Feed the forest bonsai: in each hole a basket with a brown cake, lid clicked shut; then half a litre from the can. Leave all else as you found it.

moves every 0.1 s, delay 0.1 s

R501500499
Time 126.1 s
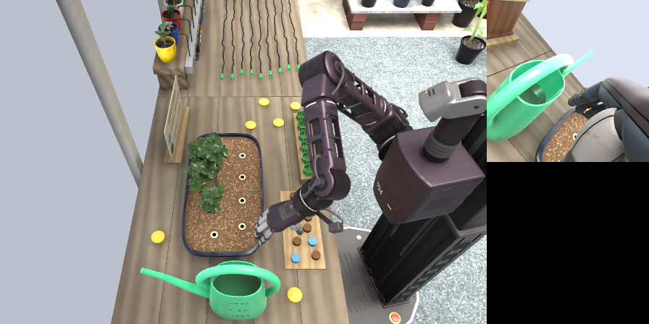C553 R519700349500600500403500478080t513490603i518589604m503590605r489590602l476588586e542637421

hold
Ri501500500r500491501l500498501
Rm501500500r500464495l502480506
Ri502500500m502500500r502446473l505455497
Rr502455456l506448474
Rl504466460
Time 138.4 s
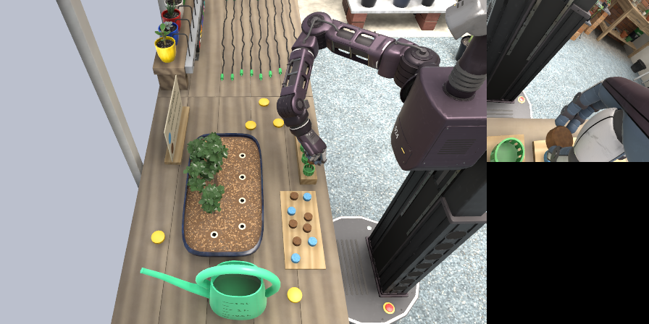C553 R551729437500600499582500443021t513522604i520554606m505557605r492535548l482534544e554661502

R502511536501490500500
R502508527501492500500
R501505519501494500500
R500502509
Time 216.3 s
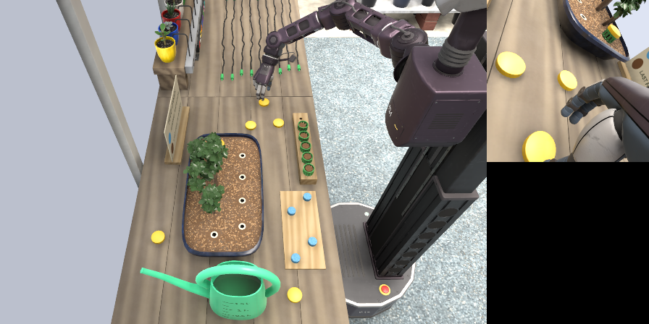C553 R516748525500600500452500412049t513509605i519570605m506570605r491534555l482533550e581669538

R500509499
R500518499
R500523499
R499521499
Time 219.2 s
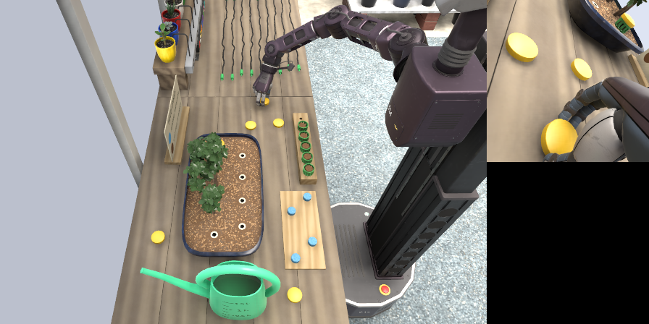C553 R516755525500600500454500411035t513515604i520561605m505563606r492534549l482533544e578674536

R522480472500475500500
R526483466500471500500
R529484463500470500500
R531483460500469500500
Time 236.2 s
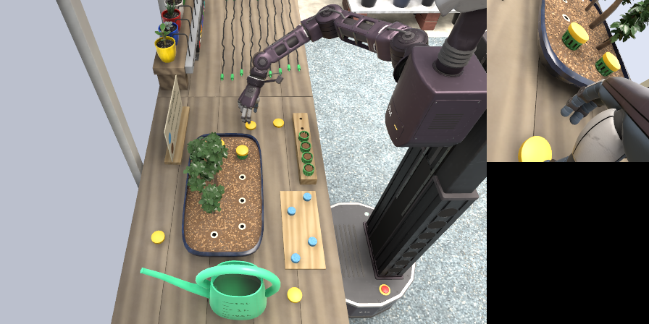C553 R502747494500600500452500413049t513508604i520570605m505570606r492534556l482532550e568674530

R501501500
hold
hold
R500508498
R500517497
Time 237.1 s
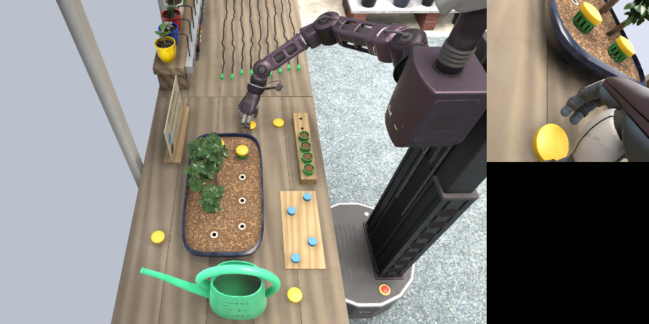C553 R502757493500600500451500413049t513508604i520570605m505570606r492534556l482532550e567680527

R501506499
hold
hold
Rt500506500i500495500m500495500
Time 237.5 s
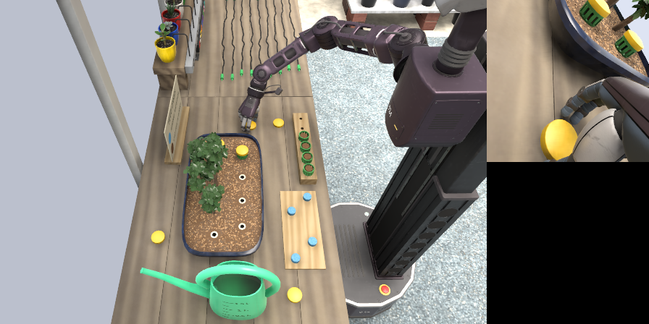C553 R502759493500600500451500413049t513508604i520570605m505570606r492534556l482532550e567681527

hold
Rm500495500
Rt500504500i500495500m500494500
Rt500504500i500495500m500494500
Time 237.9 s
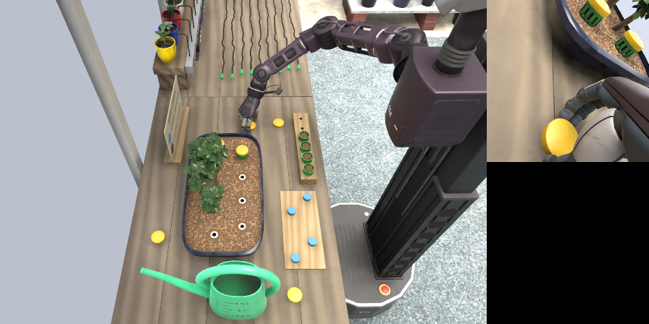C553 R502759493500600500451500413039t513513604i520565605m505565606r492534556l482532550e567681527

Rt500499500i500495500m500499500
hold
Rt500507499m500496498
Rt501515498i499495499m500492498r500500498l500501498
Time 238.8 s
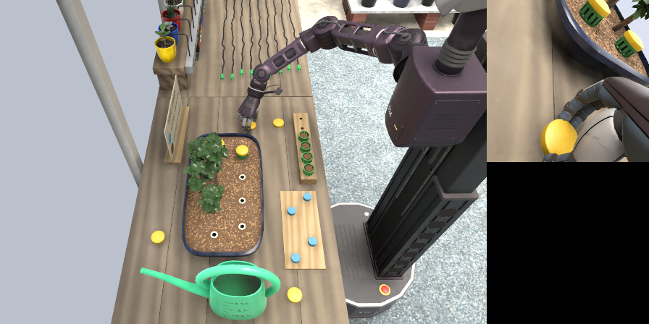C553 R502759493500600500451500413035t513514605i520561606m505563605r492534552l483533547e567681527

Rr500500498l500500498
Rt501514497m500492498r500500498
R501494499500499500500t501515497r500500498l500501498
R503484498500496500500i499493498r500500498
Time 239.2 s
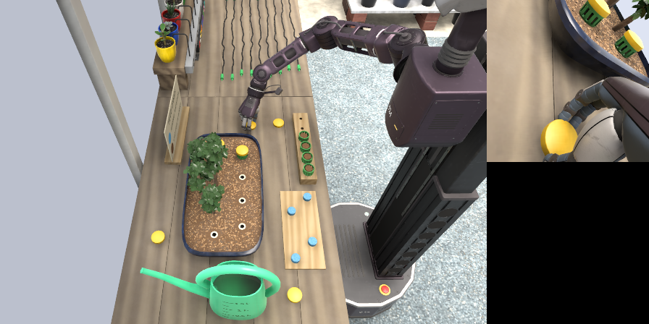C553 R502758493500600500452500412035t513514604i520561606m505563605r492534550l482533544e567681527

R509477493500490500500r500501498
R520476486500481500500t501515497l500501499e506484509
R530479479500474500500m500491498
R537483474500471500500t501517497i499492499r500501499
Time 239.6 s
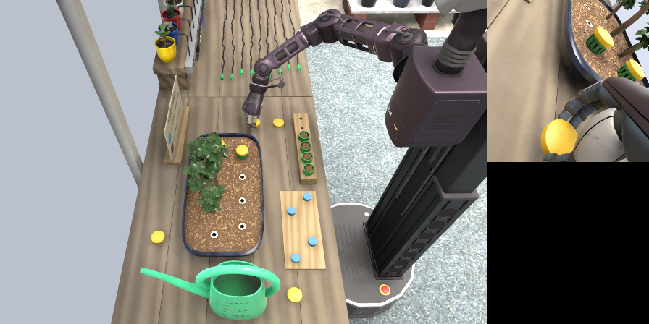C553 R509750489499600500472500404035t513514604i520561605m505563605r492534548l482534543e569675530

R542484469500470500500
R544484467500470499500l500501500
R544482465500469499500r499501499
R544481465500469499500e497492500
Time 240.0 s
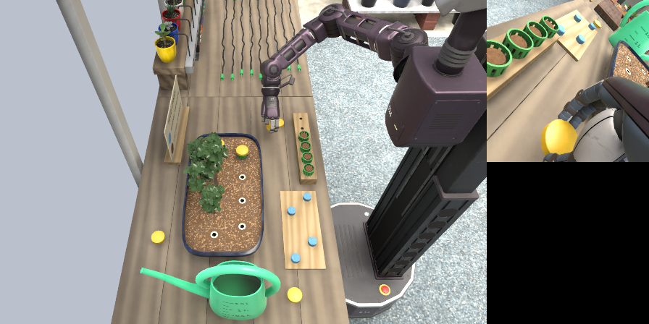C553 R526743477499600500514500401035t513515604i520561606m505563606r492535547l482535543e571672532

R544481466500469500500e494492498
R543482468500469500500
R538484472500471499500
R532486476500474499500
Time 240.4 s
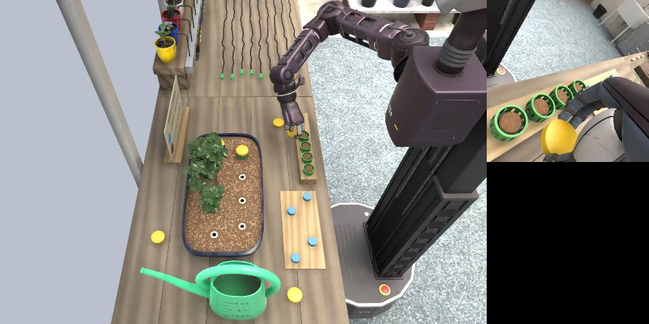C553 R543736465499600500553501415035t513515604i520561606m505562606r491536547l482535543e568670531

R524489482500479499500
R516493487500485499500
R509496493500492500500
R505498496500496500500
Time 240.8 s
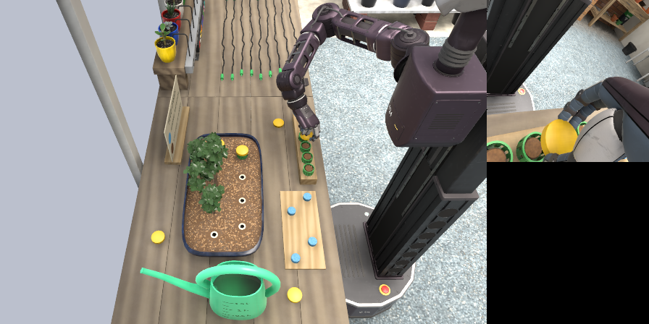C553 R551733460499600500571500430035t513515604i520561606m505562606r491536547l482535543e564670528

hold
R500500499
hold
R500502499
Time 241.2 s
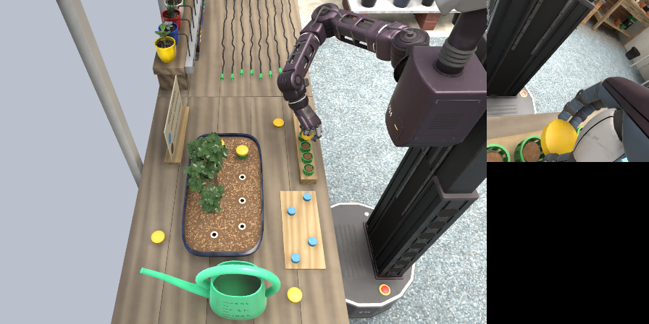C553 R551733460500600500572500430035t513515604i520561606m505562606r491536547l482535543e564670528

R501510499500501500500
R501519499
R501522499
R500521499
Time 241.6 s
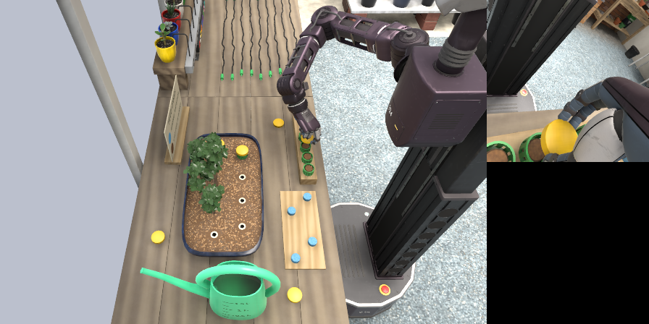C553 R551739460500600500571500430035t513515604i520561606m505562606r491536547l482535543e564673527

R500517499500500500500
R501513499
R501509499e498501498
R501507499t500513498i500494499m500493498
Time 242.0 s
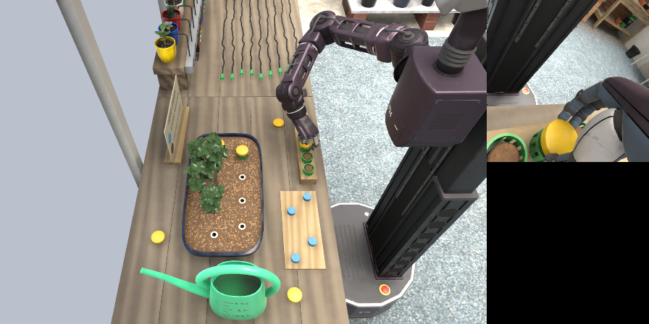C553 R551745460500600500571500430035t513515604i520561606m505562606r491536547l482535543e563676526

Rt500504500i500498500m500498500
R500501499t500499500i500501500m500501500
Rt500497500i499504500m500504500
Rt500495500i500505500m500505500
Ri500507500m500506500r500500503l500498502
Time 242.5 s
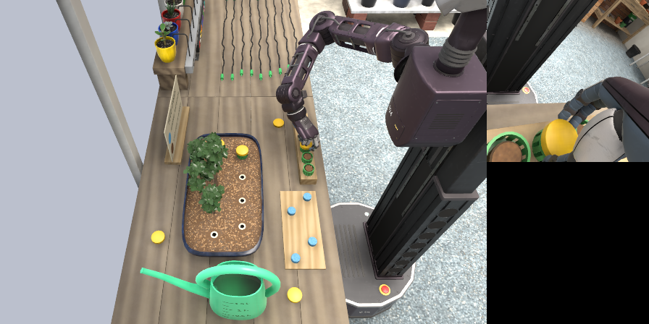C553 R551746460500600500571500430041t513511605i520565606m505566606r491536547l482535543e563676525

Rt500498500i500504500m500503500r500499503l500499502
Rr500498506l500499504
Rt500501500r500499503l500499502
Rm501500500r500500503l501498503
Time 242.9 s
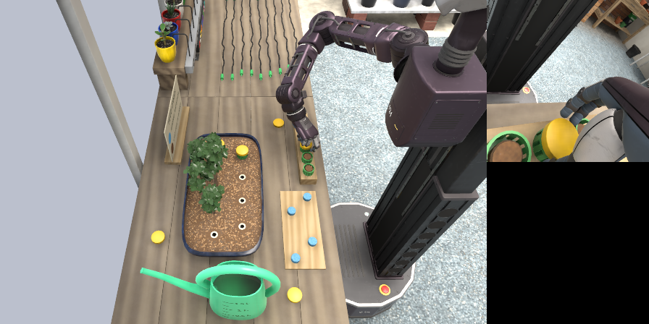C553 R551746459500600500571500430047t513509605i520569606m505569606r491534552l482534546e563676525

Rr500500502l501499503
Rl501500503
Rr500500502
hold
R500496499t500504500i500498500m500498500r500500501
R500491499t500510499i500495500m500495499r500500499l500500499
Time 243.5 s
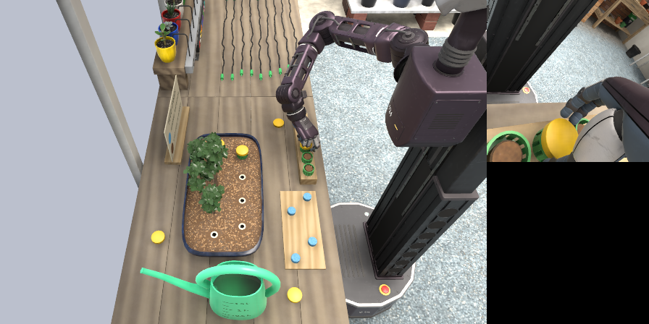C553 R551745459500600500571500430046t513510605i520568606m506569606r491534555l482533550e563676525

R500488500t500510500i500490500m500489500r500499500l500500501
R500488500t500511500i500488500m500488500
R500492499t501511498i500493499m499494499l501500500
Rt503532487i498484494m499485493r500501498l500500498
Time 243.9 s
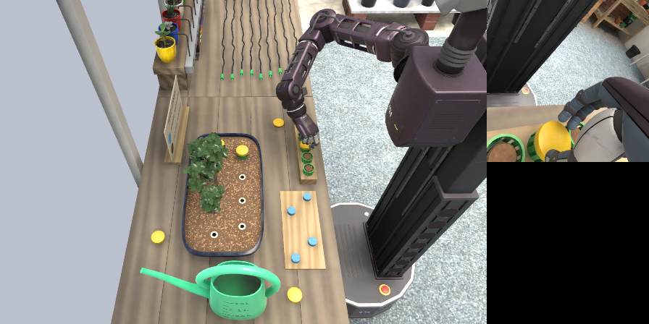C553 R551741460500600500571500430024t513521605i520558606m506558606r491533555l482533550e563674526

Rt500504499i500496499m500496499r500501500l500500499
R501502499t502518492i499488496m500488496r500500499l500500499
R501505499t498485506i501505503m500505504r500500502l500500501
R501508499i501505502
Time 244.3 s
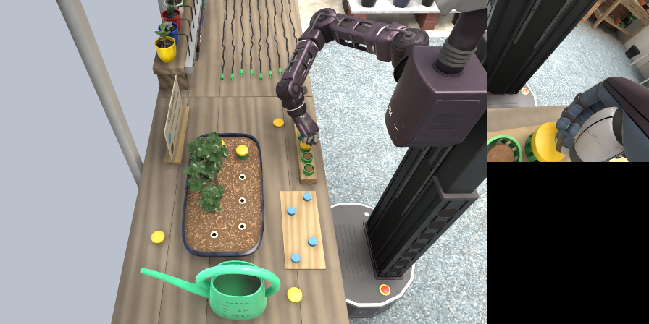C553 R551741460500600500571500430000t514539599i519548603m505548602r491534554l482533549e563674526

R500508499m500507503r500500501
R500509499t499492502
R500511500t499492502m500504502
R500513500t499490502m500504502
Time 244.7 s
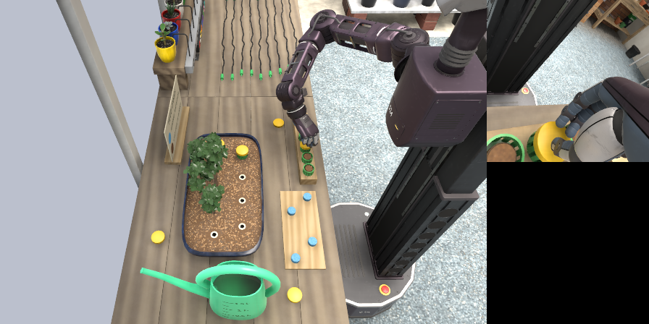C553 R551743459500600500571500430009t513531603i520554605m505552604r492534555l482533550e563675526

R500514501t499489503m500505502
R500514501t499488503
R500511501t498487503m501506503
R500505501t498485504m501507504
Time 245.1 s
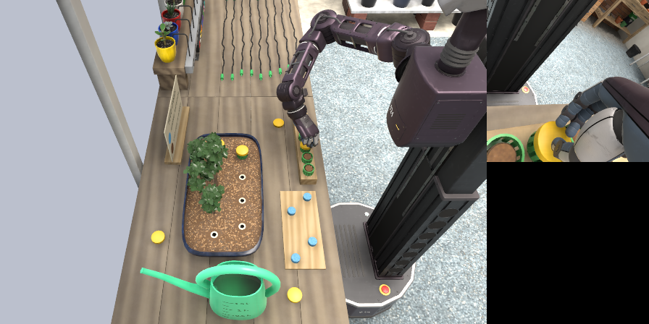C553 R551743459499600500571501430010t513530602i520554605m505552603r492534555l482533550e563675526

R500500501t499470502i500515500m501522503
R499497501t499463500i500516500m500527501
R500495500t500483499m500525499
R501494498t500501500i500505500m499504499
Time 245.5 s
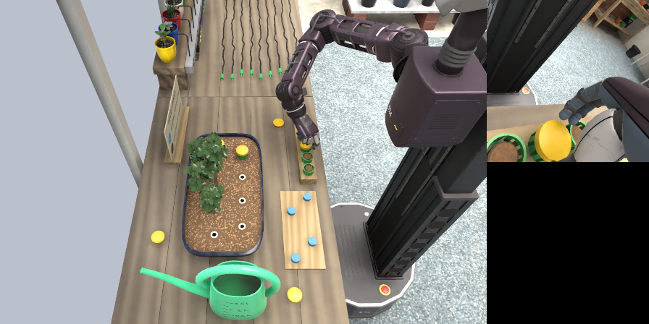C553 R551742460500600500571500430062t512499604i520569605m506579605r492534555l482533550e564675526

R501496498t500510500m500494499
Rm500491500
hold
hold
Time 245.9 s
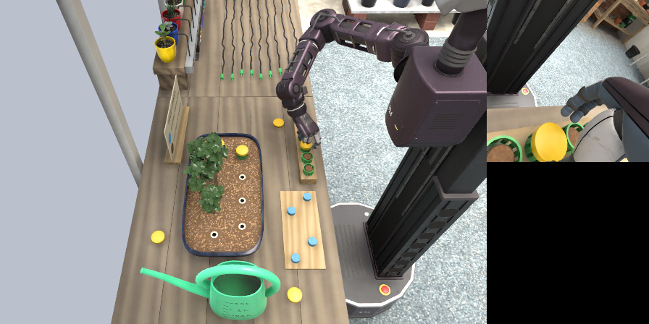C553 R551741460500600500571500430049t512509604i520570605m505570605r492534555l482533550e564674526

Rm500499500
hold
R501503499
R501507499
R501509499501499500500
R501509499
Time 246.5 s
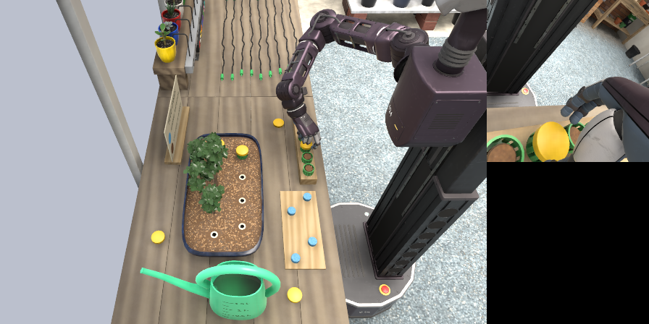C553 R551743460500600500571500430048t512509604i520570605m505570605r492534555l482533550e563675526

R501507499500500500500
R500505499
hold
hold
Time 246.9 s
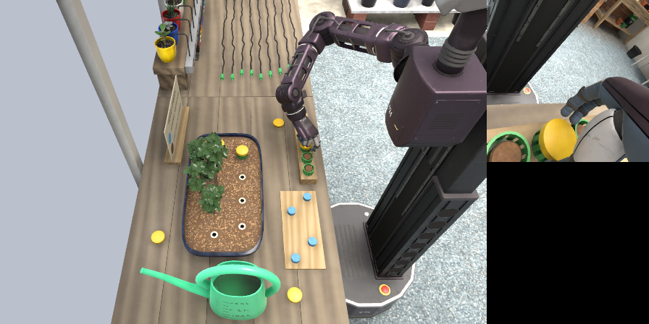C553 R551746460500600500572500430048t512509604i520570605m505570605r492534555l482533550e563677525

R501500499
Rt500505500i500495500m500495500
hold
Rt500505500i500495500m500495500
Rt500504500i500495500m500495500
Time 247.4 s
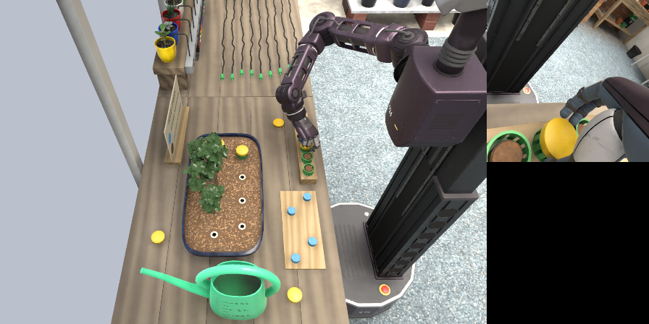C553 R551746460500600500572500430041t512513604i520566605m505566605r492534555l482533550e563677525

Rt500504500i500495500m500495500
Rt500499500i500495500m500499500
Rt501504500i500499500m500498500
Rt501511499i499497499m500496499r500500498l501500498
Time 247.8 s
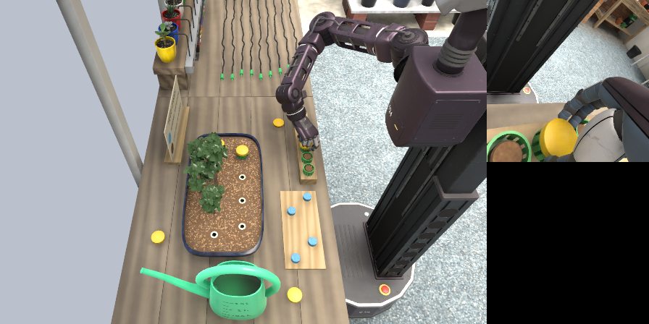C553 R551746460500600500572500430038t512512604i520562606m505563606r492534555l482533550e563677525

Rt502518497i499494499m500493498
Rr500500497
Rt501517496i499491498m500490497l501500498
Ri499490498r500500498
Rr500500498l500500498
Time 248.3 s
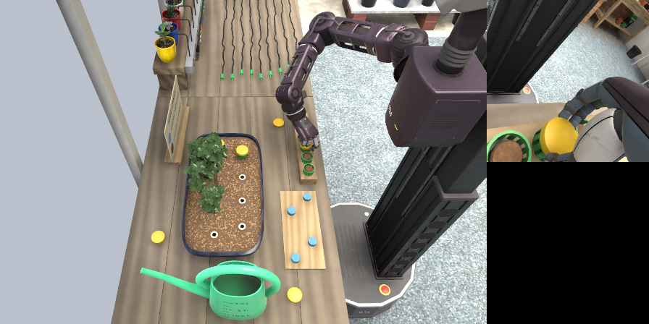C553 R551746460500600500572500430035t513515604i520562605m506563605r492534552l483533547e563677525

Rr500500498l500500498
hold
R500498499t501517497r500500498l500500498
R500492499
R500484499
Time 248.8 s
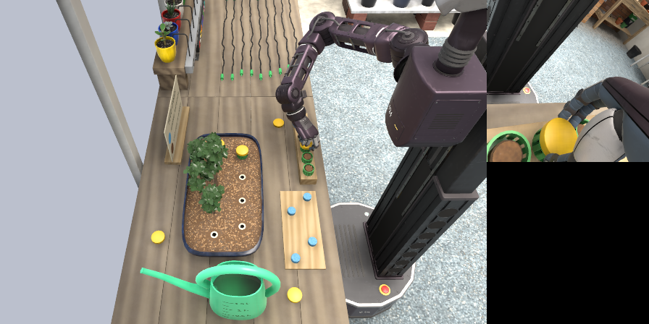C553 R551744460500600500572500430035t512515604i520562605m506562605r492534549l482533544e563676526

R501474499i499492498r500501498l500501499e500485505
R501470499
R501478499
hold
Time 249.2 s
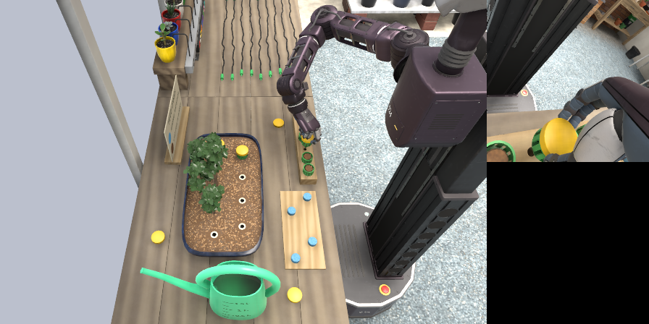C553 R551735460500600500572500430035t512515604i520562605m506562605r492534548l482534543e564671528

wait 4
R500500499
hold
hold
hold
R499490499
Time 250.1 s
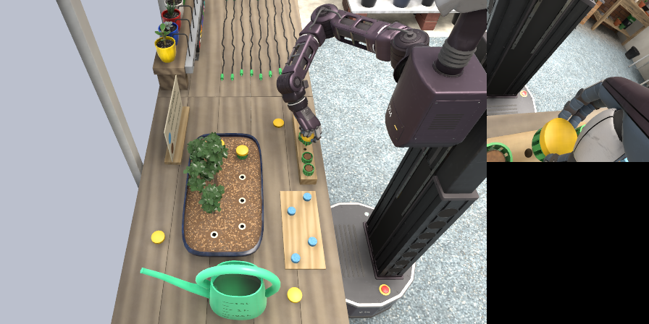C553 R551734460500600500572500430035t512515604i520562605m506562605r492534548l482534543e563671527

R495481497500502500500
R482480490500505500500
R468485482500507500500
R457490475500509500500
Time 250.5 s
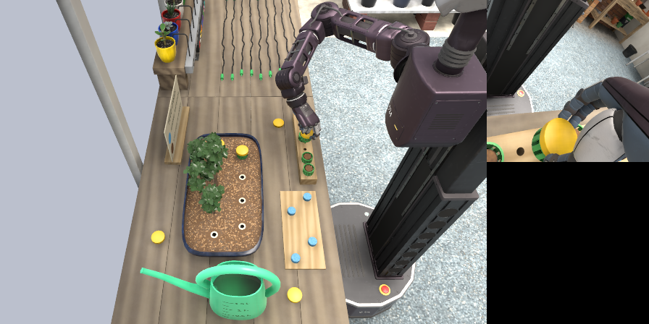C553 R546728457500600500568500427035t512515604i520562605m506562605r492534548l482534543e560669525

R453494473500510500500
R453494472500510500500e472497471
R453493471500510501500
R454491470500510501500
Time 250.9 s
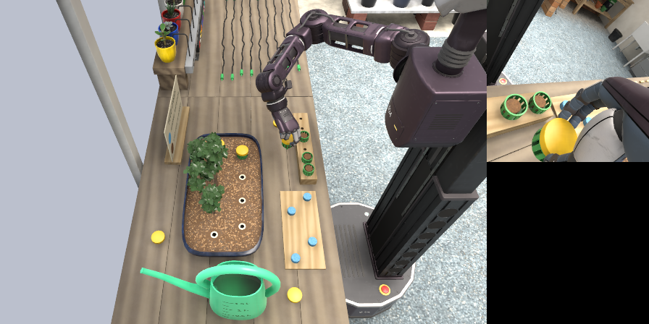C553 R527725446501600500558499419035t512515604i520562605m506562605r492534548l482534543e549668513

R455491470500511501500
R455492469500513501500
R456495470501514501500
R460498473500514501500
